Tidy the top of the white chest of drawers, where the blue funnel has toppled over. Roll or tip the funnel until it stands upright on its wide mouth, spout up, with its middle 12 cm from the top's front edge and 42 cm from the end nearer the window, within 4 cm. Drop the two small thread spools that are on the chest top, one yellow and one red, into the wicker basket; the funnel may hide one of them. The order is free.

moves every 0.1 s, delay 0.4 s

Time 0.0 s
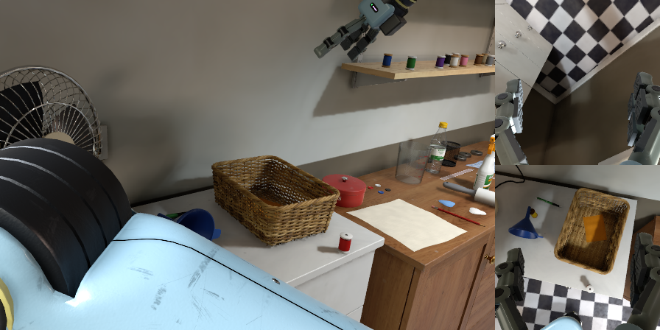C521 R545518462447573543562500578104e650478467 L480580284500600500487500401104e554548275

hold
R500502500 L500502500
R500509500e500511501 L501509500e500510500
R501518500e500521501 L501519500e500519500
R501525500e499531502 L501526500e500525500
R500526500e498535503 L500526500e500524500
R500524499e498533503 L500524500e500523500
R501519499e500524501 L500519500e499521500
R501511500e501510498 L500510500e498517500
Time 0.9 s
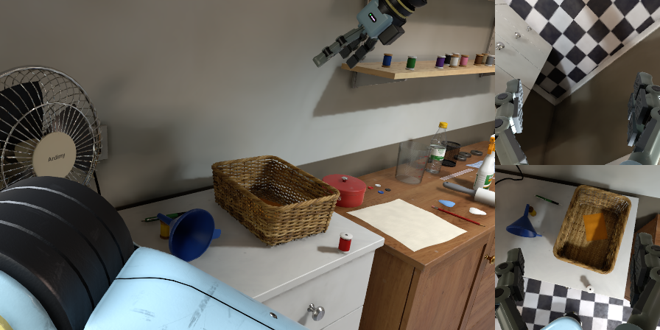C521 R545523462447573543562499578104e650482467 L480586284501600499487500401104e554552275

hold
hold
hold
hold
hold
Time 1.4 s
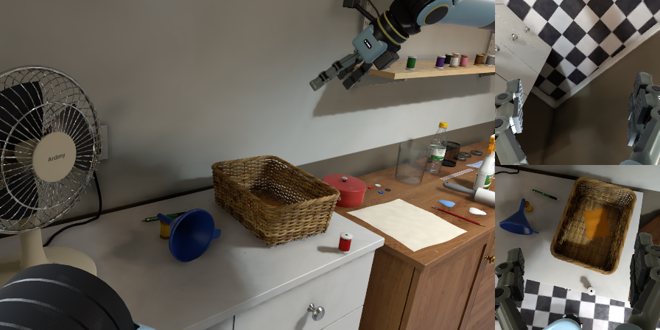C521 R545533462447573543562499578104e649496468 L479595284500600500487500401104e554563275

hold
R500500502500502501500
R499501506499505502500
R498502510499508504500
R497503513499511506500
R496504517499514508500
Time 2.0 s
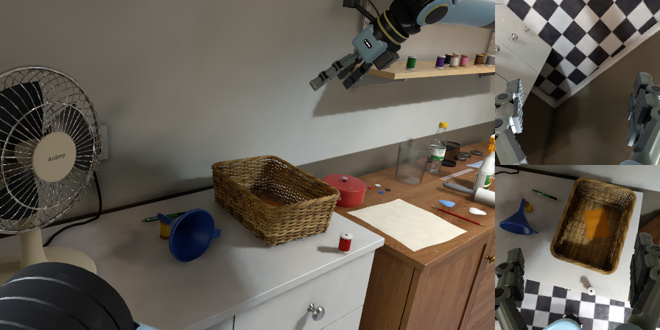C521 R545533462447573543562499578104e649496468 L480595284500600500487500401104e554563275

R495504520499516509500
R493504522498518511500
R491504522498518513500
R488505522499518515500
R486506521499517517500
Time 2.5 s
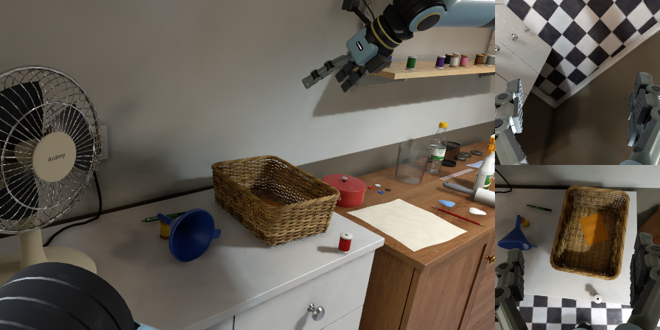C521 R544534468448570550574507567104e648492467 L480595284500600499487500401104e554563275

R484507518499515518500
R481508514498512518500
R479510510497510519500
R477512506496508518500
R475515501495505517500
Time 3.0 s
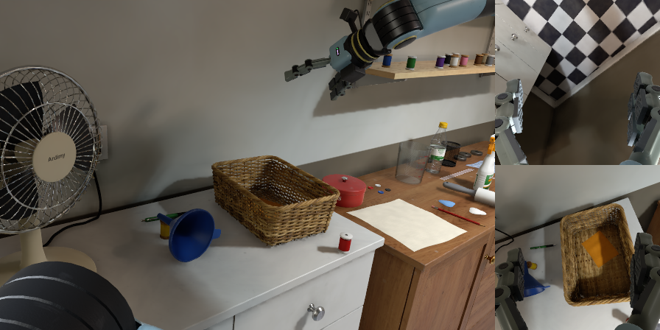C521 R538537479451559564587528541104e640480462 L480595284500600499487499401104e554563275

R475518497494503516500
R476521493492501515500
R477523490491500513500
R479524488491499511500
R481524487491499509500
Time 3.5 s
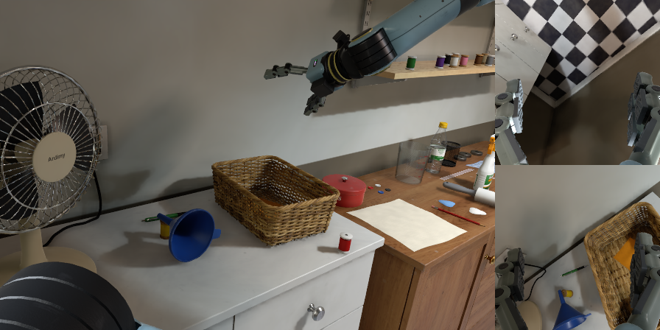C521 R526543484445547569579557523104e623472456 L480595284500600499487499401104e554563275

R485523487491499507500
R488520488492499505500
R491517489494499504500
R494513492495499502500
R497507495497499501500
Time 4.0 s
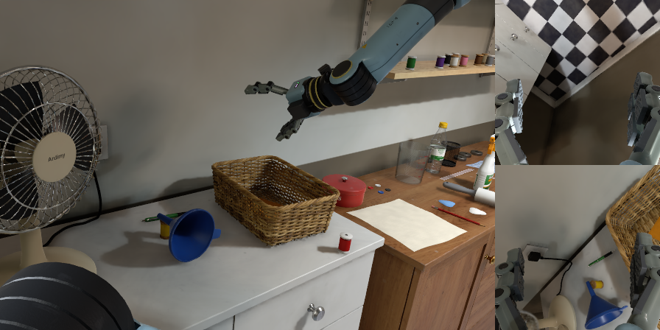C521 R515555479436544563564576512104e606472449 L480595284500600499487499401104e554563275

hold
hold
hold
hold
hold
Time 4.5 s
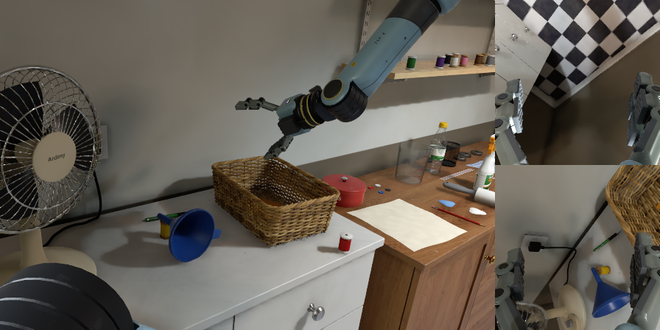C521 R510563474432546557559580505104e598474445 L479595284500600499487500401104e554563275

R502498502
R506495506500501501500
R511491511500502502500
R515488516501503502500
R518486519501504502500
R521486519500504503500
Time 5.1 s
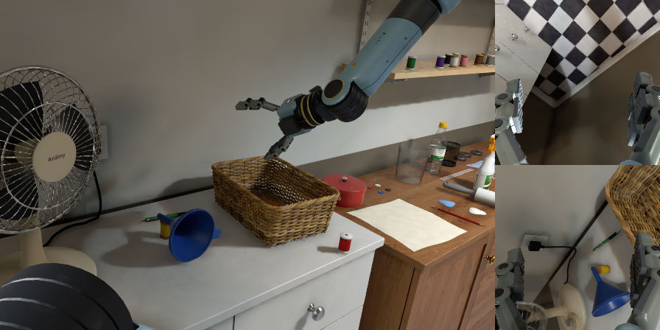C521 R510562475432546557559580505104e599474446 L479595284500600500487500401104e554563275

R523488517499504503500
R524490515499504503500
R522492511498503503500
R519495506497502504500
R516497500496501504500
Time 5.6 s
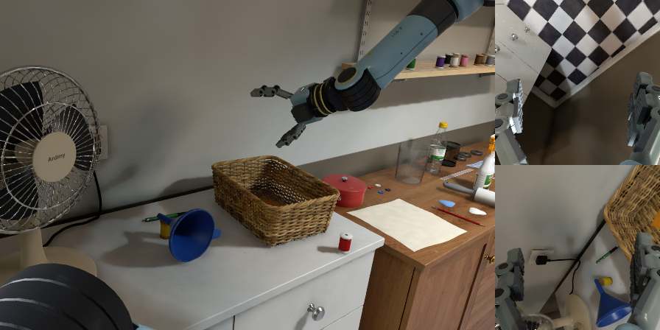C521 R519557483434544561556583502104e613477455 L479595284501600500487500401104e554563275

R511499494496500504500
R506500488496498504500
R501499483496497504500e524560506
R497498480496496505500e515561502
R494497478497495505500e507555499
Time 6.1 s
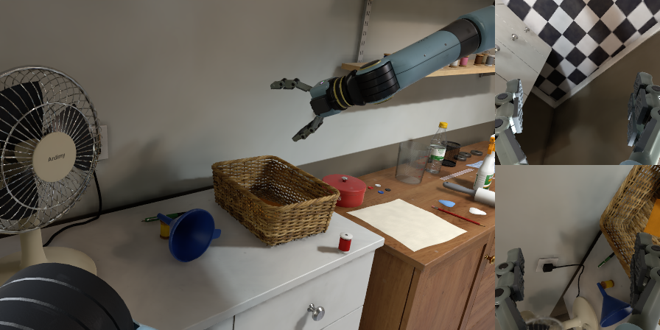C521 R529554487434544561552585495104e636495468 L480595284501600500487500401104e554563275

R492496478497495504500
R491495478498495504500
R491494481498495503500
R493495485499496503500
R496496490
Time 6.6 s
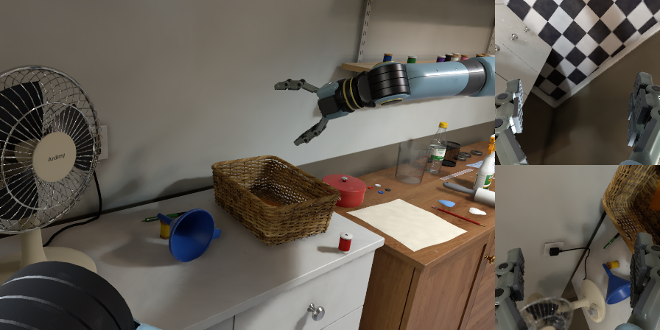C521 R528553478427543553546588492104e646523470 L480595284500600500487500401104e554563275

R498498495500499501500
hold
hold
hold
R497503496499501501460
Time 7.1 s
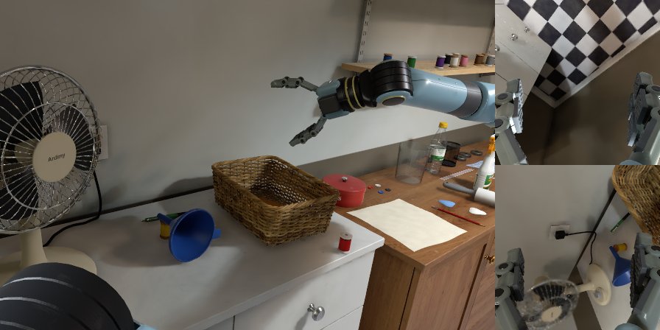C521 R525551470422542547543590492104e645539468 L480595284500600499487500401104e554563275

R493508491499503500460
R487514485498505500460
R481519479497506500460
R476524473496507500465 L500500499
R473528469496508500500
R471531466495509500500
